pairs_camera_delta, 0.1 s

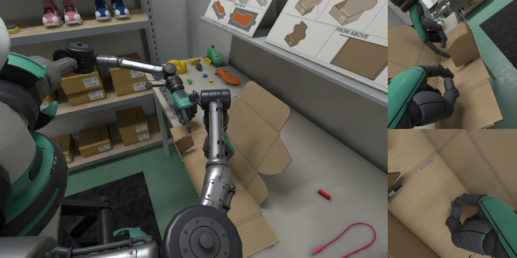R 34 110 616, -44 87 23, 72 18 67, 0, tips 33 78 95, 29 110 121, 5 41 64, -10 37 59, -22 38 54. L -33 -17 810, 16 90 41, -45 -31 84, 0, tips 33 -78 94, 29 -110 121, 5 -41 64, -10 -38 59, -22 -38 54. Base. Camera 1371, -4 -77 -64

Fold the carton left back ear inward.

R: position x=+0 y=+5 z=+4 rotation rx=-0.9 ry=-0.9 rz=+0.8 thumb thumb_x=+0 thumb_y=+0 thumb_z=+0 index index_x=+3 index_y=+9 index_z=-5 middle middle_x=+0 middle_y=-1 middle_z=+1 ring ring_x=+0 ring_y=+0 ring_z=+0 little little_x=+0 little_y=+0 little_z=+0 | L: position x=+9 y=-18 z=+13 rotation rx=-0.5 ry=-9.4 rz=+3.7 thumb thumb_x=+0 thumb_y=+0 thumb_z=+0 index index_x=+0 index_y=+0 index_z=+0 middle middle_x=+0 middle_y=+0 middle_z=+0 ring ring_x=+0 ring_y=+0 ring_z=+0 little little_x=+0 little_y=+0 little_z=+0 | base forward=+0 left=+0 turn_left=+0.0
